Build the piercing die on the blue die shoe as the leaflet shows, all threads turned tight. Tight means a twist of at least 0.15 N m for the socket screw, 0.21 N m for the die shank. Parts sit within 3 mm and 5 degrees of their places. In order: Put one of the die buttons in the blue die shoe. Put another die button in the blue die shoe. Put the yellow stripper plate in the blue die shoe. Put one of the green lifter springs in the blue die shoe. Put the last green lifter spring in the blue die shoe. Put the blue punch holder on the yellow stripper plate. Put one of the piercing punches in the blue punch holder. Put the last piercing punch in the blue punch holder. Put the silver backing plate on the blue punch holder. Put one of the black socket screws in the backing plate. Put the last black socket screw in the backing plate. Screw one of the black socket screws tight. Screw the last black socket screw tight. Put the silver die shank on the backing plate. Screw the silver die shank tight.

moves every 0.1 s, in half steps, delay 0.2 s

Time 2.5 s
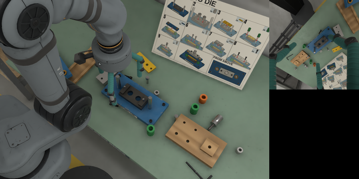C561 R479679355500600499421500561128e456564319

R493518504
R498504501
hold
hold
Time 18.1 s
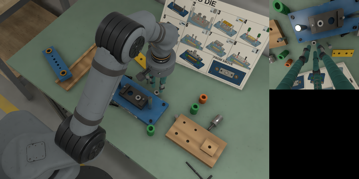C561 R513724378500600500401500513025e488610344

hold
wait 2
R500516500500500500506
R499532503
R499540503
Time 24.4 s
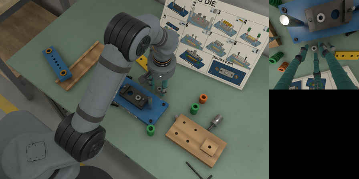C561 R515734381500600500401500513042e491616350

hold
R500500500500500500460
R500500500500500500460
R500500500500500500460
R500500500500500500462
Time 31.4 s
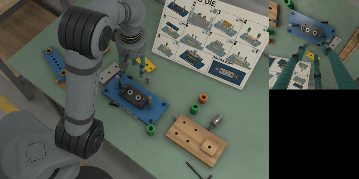C561 R490705388499600500412500453060e471600340

R539538601502480499500
R535562588502482499500
R527582562503488498500
R516590538503494498500
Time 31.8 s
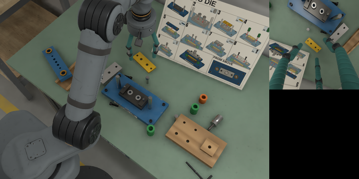C561 R497708409499600499419499441088e476611359

R508574519503496498500
R503550512
R502524506
R501508502
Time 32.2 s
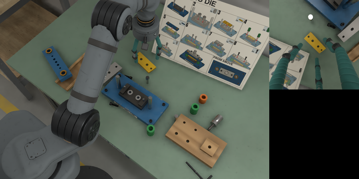C561 R501727418499600499423499436088e480624371

hold
hold
hold
hold
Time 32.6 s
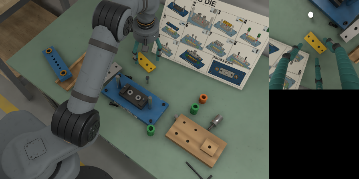C561 R502728419500600500424500436088e481626372

hold
R498512501
R498526501
R499534503
R499534503
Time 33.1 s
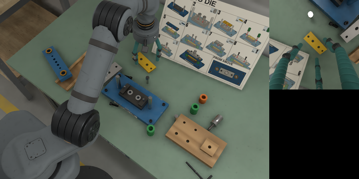C561 R501730419500600500423500436088e481626372

R499526503
R500518500
R500510500
hold
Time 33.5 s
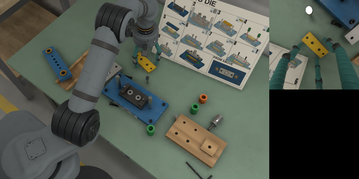C561 R501737419500600500423500436088e481630374

hold
hold
R500500500499502498460
R500500500499502498460
R500500500500500500460
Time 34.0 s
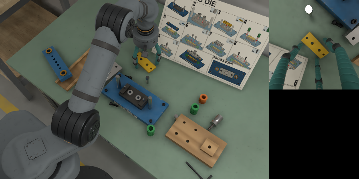C561 R501738419500600500423500436088e482631374

R500500500500498500460
R502500499500500500460
R500500500500500500460
R500500500500500500490
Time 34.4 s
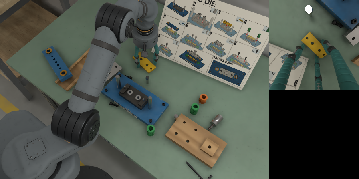C561 R501738419501600500423500436064e481631374

R500500500500500500490
R500500500500500500490
hold
hold
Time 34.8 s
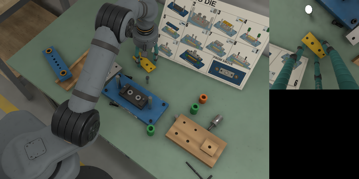C561 R501738419500600500423500436062e481631374

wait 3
R500490500
R500474500
R499448498
R498420494
R496402491
R496392491498498501500
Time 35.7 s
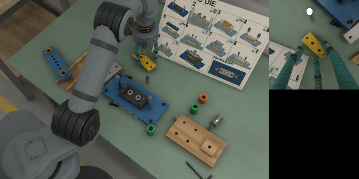C561 R501732419501600500423500436062e481627373

R497390488
R498390482500498500500
R493392471500496500500
R488396457498494501500
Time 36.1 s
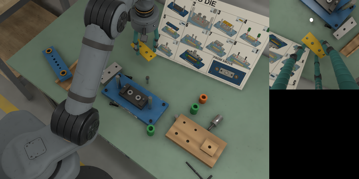C561 R501710417500600500424500435062e477616366

R485412438498492501500
R482432418498490501500
R477460405498488501500
R474492397497486502500e487466408
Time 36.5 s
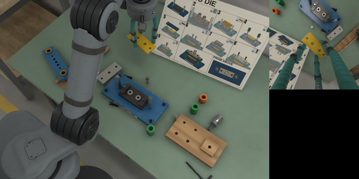C561 R499688408501600501427501432062e473605355

R477526400497486502500e490476417
R480554410497488502500
R482578430497492502500
R486594454498494501500
